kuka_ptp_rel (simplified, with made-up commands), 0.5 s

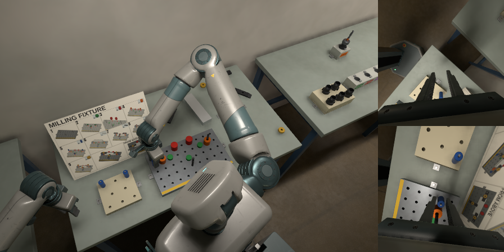R joints 110 21 -124 125 -89 59 14, 457 -79 56, 0 0 -100, 100 -9 0, 32. L joints 85 61 -75 131 95 -99 15, 453 300 158, 0 0 -100, 82 57 0, 36. Torso joints 706. Base. Camera -5 166 1136, 39 -39 -83, -66 -75 4

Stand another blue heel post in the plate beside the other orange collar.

R: PTP_REL {A1 3.87, A2 -3.70, A3 5.50, A4 -4.45, A5 9.55, A6 3.31, A7 -3.24}
R: GRIP(33.6)
L: PTP_REL {A1 0.01, A2 0.07, A3 0.02, A4 -0.09, A5 0.04, A6 0.00, A7 -0.15}
